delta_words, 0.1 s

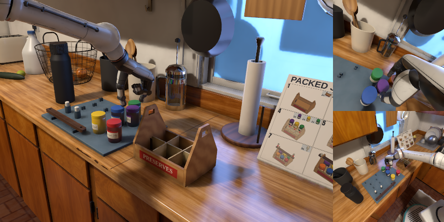R -122 374 1010, -10 99 12, 78 0 63, 37, tips 21 26 177, 22 107 178, 9 62 105, -14 58 93, -30 55 85. Base. Camera 495, 1 38 92, 100 -2 0

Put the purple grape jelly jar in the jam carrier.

R down 13 tipaway 1 ccw 5 open 1t500500500i500500500m500500500r500500499l500500500 B500500500
